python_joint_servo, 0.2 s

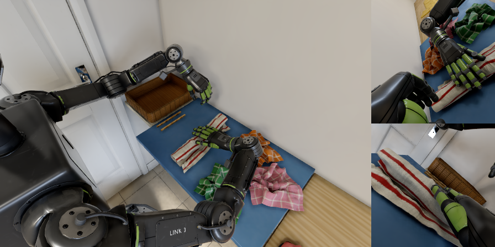R joints 52 22 -44 54 105 -80 -86, 536 -85 -14, -4 37 -93, -10 92 38, 31, tips 56 102 76, 27 143 97, 4 153 102, -18 145 98, -40 124 84. L joints 71 17 -46 68 74 -82 -45, 604 53 152, 17 4 -98, -17 98 1, 30, tips 15 -25 124, 21 -69 125, 4 -70 125, -12 -70 122, -28 -71 109. Torso joints 366. Base. Camera 150 -405 669, 44 54 -72, 75 -66 -4
right.servo_j([0.903, 0.386, -0.776, 0.935, 1.825, -1.393, -1.494])
right.gripper.move(0.031)
right.move_thumb(0.056, 0.102, 0.076)
right.move_index(0.027, 0.143, 0.097)
right.move_middle(0.004, 0.153, 0.102)
right.move_ring(-0.018, 0.145, 0.098)
right.move_little(-0.040, 0.124, 0.084)
left.servo_j([1.238, 0.291, -0.810, 1.180, 1.295, -1.426, -0.781])
left.gripper.move(0.030)
left.move_thumb(0.015, -0.025, 0.124)
left.move_index(0.021, -0.069, 0.125)
left.move_middle(0.004, -0.070, 0.125)
left.move_ring(-0.012, -0.070, 0.122)
left.move_little(-0.028, -0.071, 0.109)
torso.move(0.366)
base.move(0.000, 0.000, 0.000)

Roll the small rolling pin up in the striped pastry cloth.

right.servo_j([0.904, 0.405, -0.770, 0.925, 1.822, -1.410, -1.512])
right.gripper.move(0.032)
right.move_thumb(0.055, 0.102, 0.078)
right.move_middle(0.004, 0.153, 0.101)
right.move_little(-0.040, 0.122, 0.085)
left.move_index(0.021, -0.070, 0.125)
left.move_little(-0.028, -0.072, 0.109)
